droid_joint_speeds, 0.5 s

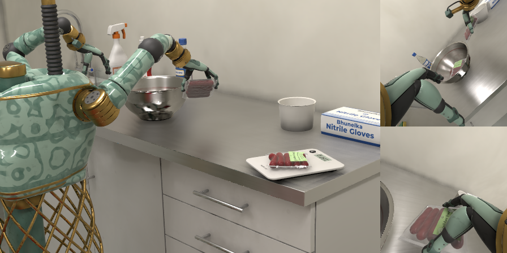R joints 126 -1 51 59 -80 -64 92, 554 -43 136, 19 16 -97, 84 -54 7, 81, tips 12 -15 101, 19 85 106, 3 91 104. L joints 151 71 78 129 101 92 -122, 324 215 185, 3 0 -100, -100 0 -3, 81, tips 13 10 103, 18 -89 104, 3 -89 105. Torso joints 658. Camera -809 -1564 588, 63 73 -28, 75 -66 -4

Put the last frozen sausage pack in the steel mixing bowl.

[-0.05, -0.27, 0.36, -0.24, -0.01, 0.23, -0.32, 0.22, 0.005, 0.019, 0.005, 0.000, -0.013, 0.002, -0.003, -0.003, 0.002, 0.00, -0.02, 0.00, -0.01, 0.00, 0.00, 0.00, 0.00, 0.000, 0.000, 0.000, 0.000, 0.000, 0.000, 0.000, 0.000, 0.000, -0.002]
